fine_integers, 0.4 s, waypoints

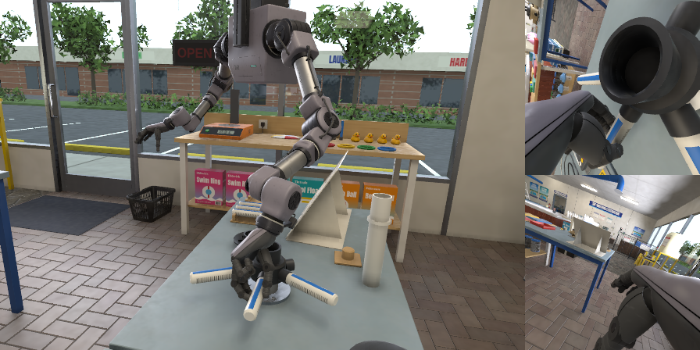R 323 -525 213, 38 0 -93, 65 -71 26, 96, tips 15 -12 123, 26 105 124, 5 106 125, -16 106 122, -40 102 103. L 410 616 67, 15 58 -80, -64 67 37, 20, tips 13 -28 124, 22 -62 126, 5 -63 125, -12 -43 56, -28 -40 51. Base. Camera 771 1147 497, -55 -80 -25, -83 56 4
32267,-52484,21344,27271,11205,5381,9600,1502,-1205,12306,2592,10542,12444,500,10633,12532,-1610,10618,12174,-3972,10202,10318,40973,61609,6663,-8591,25462,7549,1992,1281,-2758,12410,2176,-6188,12556,500,-6310,12548,-1180,-4319,5581,-2780,-4042,5084,0,0,0

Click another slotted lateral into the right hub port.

32205,-52543,21339,27269,11207,5376,9600,1499,-1201,12307,2591,10539,12445,500,10631,12533,-1610,10615,12175,-3972,10200,10320,41297,61935,6613,-8551,25501,7418,549,1667,-5015,11612,2076,-5075,12136,500,-5180,12022,-1172,-4327,5583,-2738,-3960,5079,14,36,2
